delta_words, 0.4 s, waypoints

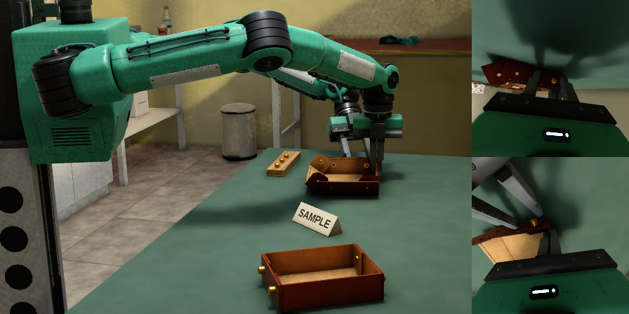R 311 472 1624, -1 100 0, 99 1 -16, 2. L 281 473 1679, 10 69 -72, 99 -1 13, 43. Base. Camera 503, -1 26 97, 100 4 0

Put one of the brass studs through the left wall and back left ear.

R right 1 tipaway 0 open 35 L left 13 away 1 cw 3 open 1 B500500500
